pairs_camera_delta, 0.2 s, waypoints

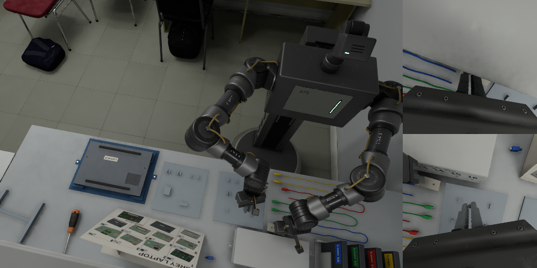R 196 323 1106, -2 71 71, -97 16 -18, 8. L 357 426 1144, 0 44 90, -100 -2 1, 7. Base. Camera 1239, 0 -44 -90

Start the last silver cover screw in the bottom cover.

R: position x=+0 y=-1 z=-3 rotation rx=+0.3 ry=-6.5 rz=-6.4 grip=-8 | L: position x=+2 y=-10 z=-16 rotation rx=-0.2 ry=-0.7 rz=-0.8 grip=-7
